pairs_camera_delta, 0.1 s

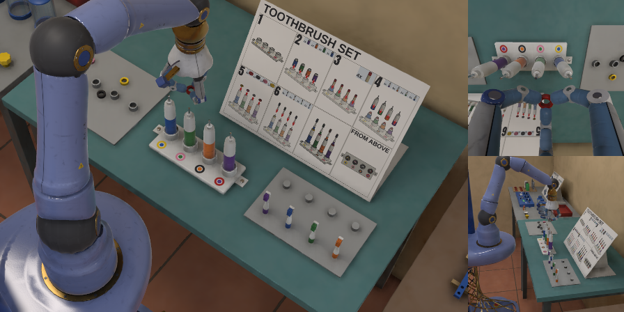R -94 -139 1505, -4 56 82, -41 -76 50, 16, tips 0 -16 131, 14 8 131, -14 8 131. Base. Camera 2186, 4 -57 -82

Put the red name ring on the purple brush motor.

position x=+35 y=+26 z=-29 rotation rx=-0.5 ry=+0.1 rz=-0.1 grip=-15 thumb thumb_x=+0 thumb_y=+8 thumb_z=-5 index index_x=-10 index_y=-5 index_z=-7 middle middle_x=+10 middle_y=-5 middle_z=-8 | base forward=+0 left=+0 turn_left=+0.0
